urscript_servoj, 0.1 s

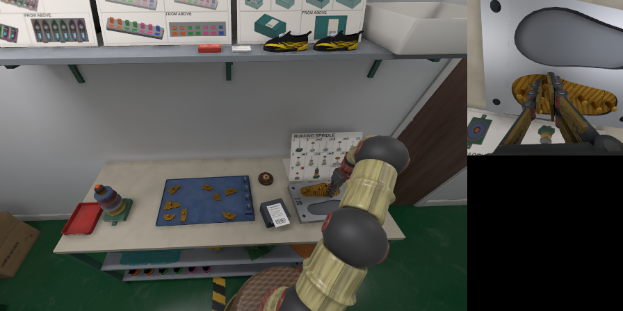R joints 52 41 25 71 0 43 -53, 449 -541 52, 0 1 -100, 0 100 1, 10. Torso joints 257. Base. Camera 54 160 951, 67 -21 -72, -30 -95 0
servoj([0.9161, 0.7198, 0.4378, 1.2356, 0.0084, 0.7487, -0.9248])
rq_move(236)
set_torso([0.257])
set_base([0.000, 0.000, 0.0000])

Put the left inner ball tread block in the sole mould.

servoj([0.9163, 0.7202, 0.4387, 1.2363, 0.0097, 0.7474, -0.9252])
rq_move(216)
set_base([0.000, 0.000, -0.0001])
